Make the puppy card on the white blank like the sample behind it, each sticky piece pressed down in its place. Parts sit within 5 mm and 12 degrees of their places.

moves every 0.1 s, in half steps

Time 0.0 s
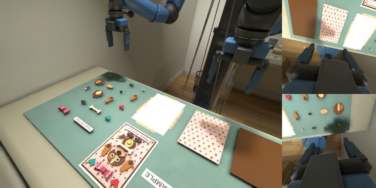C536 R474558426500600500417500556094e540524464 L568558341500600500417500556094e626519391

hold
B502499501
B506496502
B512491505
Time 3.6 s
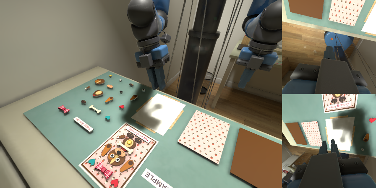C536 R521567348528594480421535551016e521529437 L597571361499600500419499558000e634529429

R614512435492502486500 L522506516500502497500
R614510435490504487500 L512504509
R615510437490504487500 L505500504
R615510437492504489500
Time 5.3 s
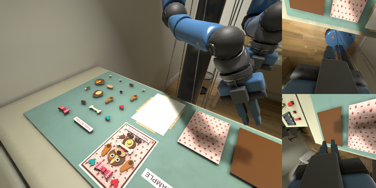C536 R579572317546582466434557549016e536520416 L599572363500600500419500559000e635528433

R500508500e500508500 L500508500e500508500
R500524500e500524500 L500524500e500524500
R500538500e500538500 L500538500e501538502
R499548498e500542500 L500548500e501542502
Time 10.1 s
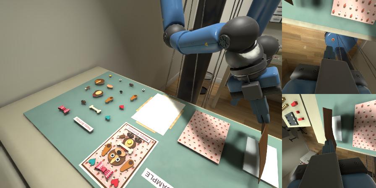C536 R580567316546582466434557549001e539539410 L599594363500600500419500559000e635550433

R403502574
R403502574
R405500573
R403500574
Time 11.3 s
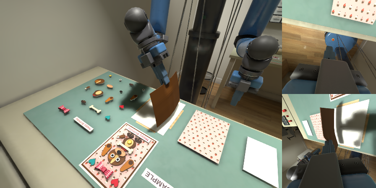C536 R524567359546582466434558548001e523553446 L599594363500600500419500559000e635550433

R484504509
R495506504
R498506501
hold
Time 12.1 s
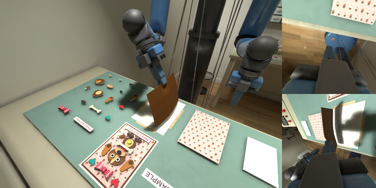C536 R522569360546582466434557548001e523554447 L599595363500600500419500559000e635550433

R499524506 L472500499502500503500
R494534509 L449500496502500506500
R488540511 L430500493504500509500
R483538513500502500500 L406502492507500512500
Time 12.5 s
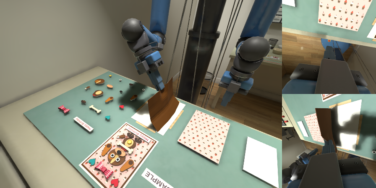C536 R521577362546582466434557549001e524554451 L586595362495600503419494559000e634552426

R477536515 L384502490508500514500
R473538518 L377500491507500515500
R475544519 L374500490507500515500
R479546516 L376500492509500516500
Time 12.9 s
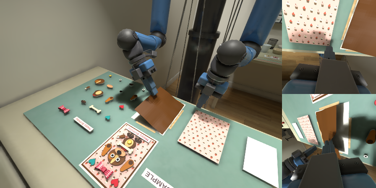C536 R515586366546582466434557549001e525554455 L559595360485598508421483558000e626554411

R486544511 L374500490508500517500
R492536509 L376500489508500517500
R495528504 L379500489508500517500
R498518501 L396498492505500514500
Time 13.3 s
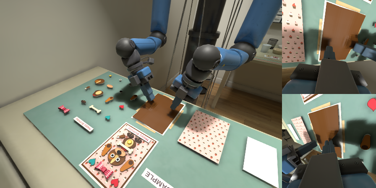C536 R514593367546582465434557549001e526554456 L532596358474595514423471557000e611553399

R498510501 L420498493504500509500
L446498496503500508500
L468500497502500506500
L488504497
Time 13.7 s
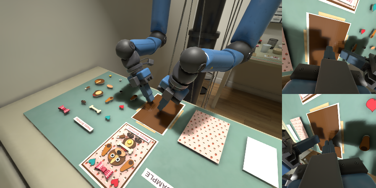C536 R513594367546582466434557549001e526554457 L521596357470594516425466556000e603551395

L499506498
L500504500
R500500500 L500502500
hold
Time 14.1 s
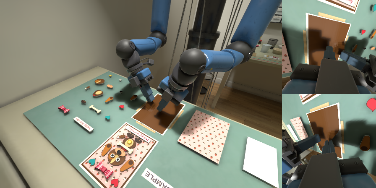C536 R513594367546582466434557549001e526554457 L521596357470594516425466556000e603551394

hold
R503500500 L498500501
R504502502 L497502502
R501504502 L497506502
R500502500500500500515 L495508504
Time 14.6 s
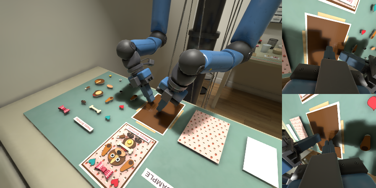C536 R514595368546582466434557549001e526554457 L521597357470594516425466556000e603551394

R500500500 L494508505
R500500500 L494508505
L495510506
L495510506
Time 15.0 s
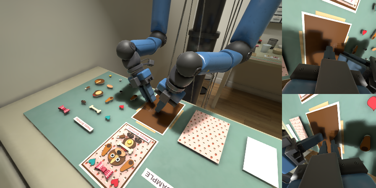C536 R514595368546582466434557549016e526554457 L520599359470594516425466556000e603551395

L495508504
L497508502
L498508501
L500508500
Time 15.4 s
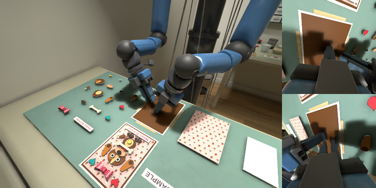C536 R514595367546582466434557549016e526554457 L519601359470594516425466556000e603551395

L500506500
L500508500
R498504501 L500510500
R495508504 L500512500
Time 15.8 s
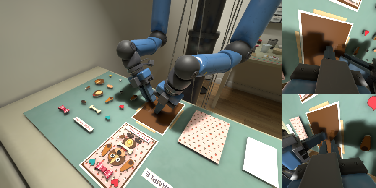C536 R514595368546582465434557549016e526554457 L519602359469594516425466556000e602551395

R487514510
R480516513
R475508517
R475496517
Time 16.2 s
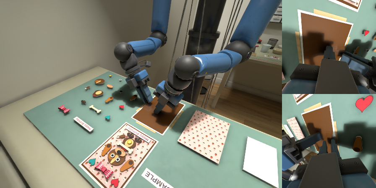C536 R510598371546582465434557549016e527554458 L519602359469594516425466556000e602551395

R480488513
R486484508
R492490503
hold
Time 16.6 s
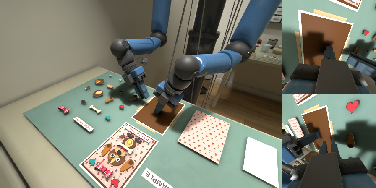C536 R507595373546582465434557549016e526554458 L519602359469594516425466556000e602551395

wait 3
R498500497
hold
R498500497
hold
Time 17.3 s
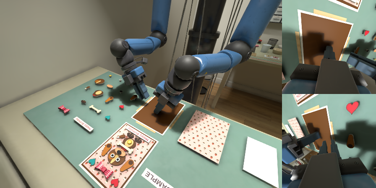C536 R507595373546582466434557549016e526554457 L519602359469594516425466556000e602551395

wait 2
L500506500
L500502500
L500494500
R502498499 L503486500
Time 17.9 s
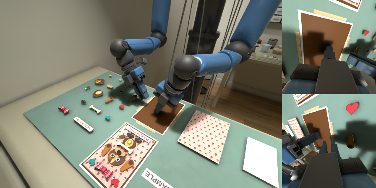C536 R507595372546582466434557549016e526555457 L519602359470594516425466556000e602551395

R505492496 L516472501
R511486494 L532466503498500497500
R520482487 L556476505495500494500
R529482478 L576490505496500491500
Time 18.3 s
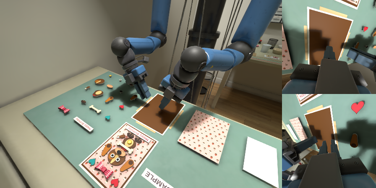C536 R509593371546582466434557549016e526554457 L526596360472595514424469557000e607552397

R540488467 L596500504496500488500
R553496457 L610502506493500488500
R568500448 L616502507493500488500
R578500441 L619502507493500485500
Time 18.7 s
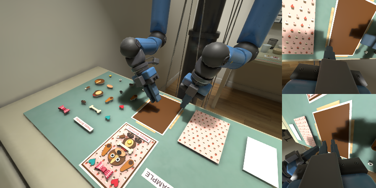C536 R520591361546582466434557549016e525554454 L549596361480597510422478558000e620554406

R583498437 L619502507493502485500
R580498437 L618502506492502486500
R572500443 L618502506492500486500
R560502454 L615500505493500485500
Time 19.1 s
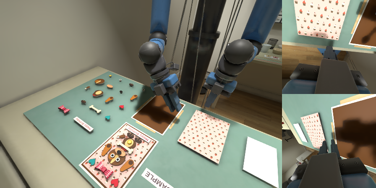C536 R538591348546582466434557549016e525553446 L575596362490599505420489559000e632553419

R546506465 L602498505495500486500
R532514476 L586496504494500489500
R518516484 L565498503496500491500
R510514490 L547498502497500492500
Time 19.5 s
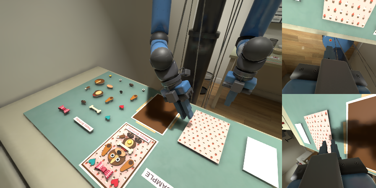C536 R546594342546582466434557549016e526553441 L594595363497600501419497559000e636551430

R505510496 L530498503
R502508499 L518500501
L509500498499500498500
hold
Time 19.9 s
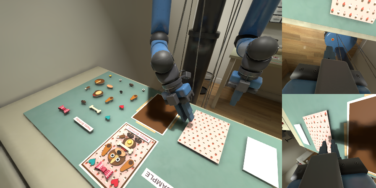C536 R546596341546582466434557549016e526553441 L599595364499600500420499559000e636550433

hold
hold
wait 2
R501500502
R502500503
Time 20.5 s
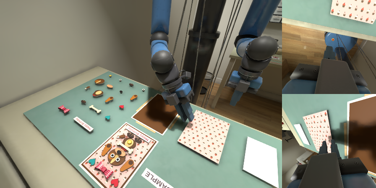C536 R546596341546582466434557549016e526553441 L599595363500600500420500559000e636550433

hold
hold
hold
R500512500
R503524500
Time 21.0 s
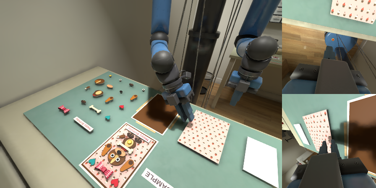C536 R547597341546582466434557549016e526553441 L599595363500600500420500559000e636550433

R504526499
R504520499
R506510495
R510502493
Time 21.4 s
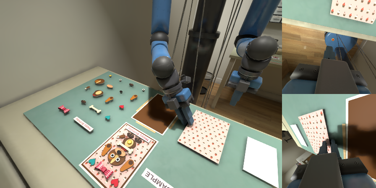C536 R547601341546582466434557549016e526553441 L599595363500600500420500559000e636550433

R513500490
R511496489
R512488489 L502500499
R511478492
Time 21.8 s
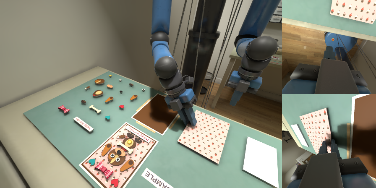C536 R550600339546582466434557549017e527552439 L599595363500600500420500559000e636550433

R511470492
R513470490500500500483
R510482493
R503494498
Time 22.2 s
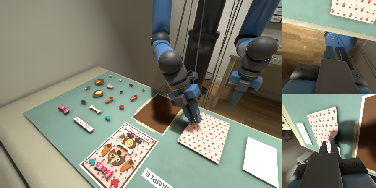C536 R552594338546582466434557549016e527552438 L599595364500600500420500559000e636550433

hold
hold
hold
hold
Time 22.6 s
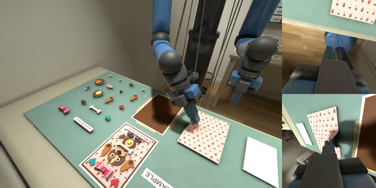C536 R552594338546582466434557549001e527552438 L599595363500600500420500559000e636550433

R500492500
R500486500
R500474500
R502460499
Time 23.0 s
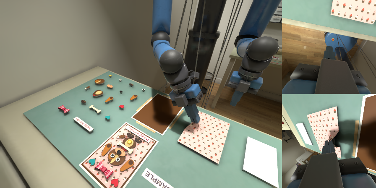C536 R552593337545583466434556549001e527552437 L599595363500600500420500559000e636550433

R506448498
R512450493
R522444483
R529440478
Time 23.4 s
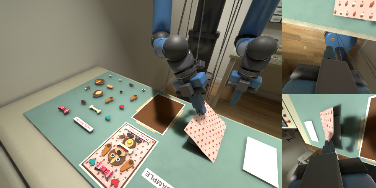C536 R555581336545582466434557549001e528551434 L599595364500600500420500559000e636550433

R530438477
R521444484
R490466510
R455486537
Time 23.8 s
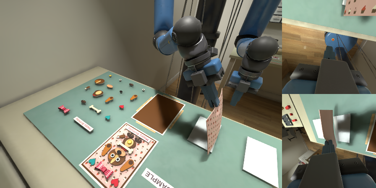C536 R558570333545582466434557549001e529549428 L599595363500600500420500559000e636550433

R426498559
R411500568
R405500573
R407500573
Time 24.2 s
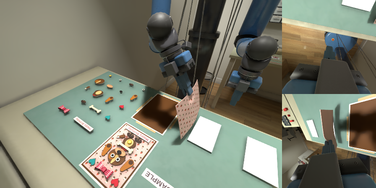C536 R539569348546582466434557549001e524552440 L599595364500600500420500559000e636550433

R419500565
R433500554
R452502536
R470502523
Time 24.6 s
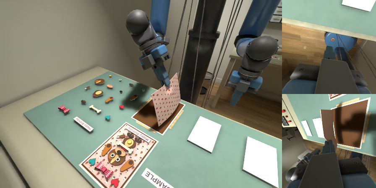C536 R525569359546582466434557549001e523554448 L599595364500600500420500559000e636550433

R486504511
R497506502 L500500500
R500506500
hold
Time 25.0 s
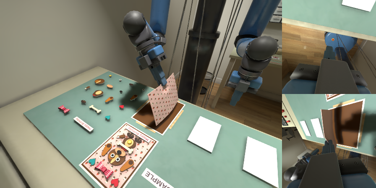C536 R523570361546582466434557549001e523554449 L599595363500600500420500559000e636550433

hold
hold
R497510500 L487500500501500502500
R496524501 L470500497502500503500
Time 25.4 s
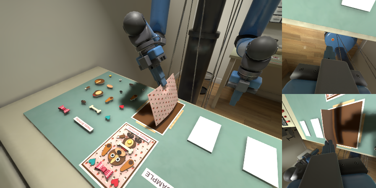C536 R523571361546582466434557549001e523554449 L598595364499600500420499559000e636550433

R494534505 L449500496504500505500
R489538508 L431500495503500508500
R484536512 L407500493506500511500
R479534516 L386500489508500514500
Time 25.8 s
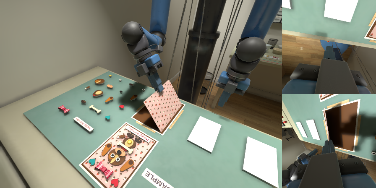C536 R520579363546582466434557549001e524554452 L583595362494600503420493559000e634553423

R475538517 L376500489508500517500
R476542518 L374500490508500517500
R479542516 L376500492509500516500
R486540511 L377500491509500516500
